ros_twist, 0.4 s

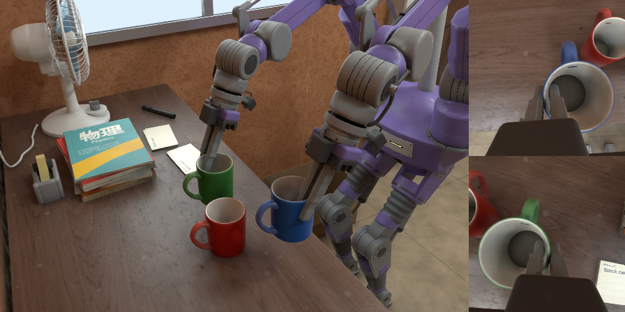R 661 86 908, 41 8 -91, 18 -98 0, 8. L 594 357 953, 42 0 -91, 1 -100 0, 7. Camera 931 775 1407, -37 -75 -54, -89 46 -2

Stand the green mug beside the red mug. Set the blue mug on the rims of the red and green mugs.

right_twist: {linear: {x: 0.062, y: 0.045, z: -0.063}, angular: {x: 0.00, y: 0.00, z: 0.00}}
right_gripper: {position: 0.000}
left_twist: {linear: {x: 0.080, y: -0.124, z: 0.095}, angular: {x: 0.00, y: 0.00, z: 0.00}}
left_gripper: {position: 0.000}
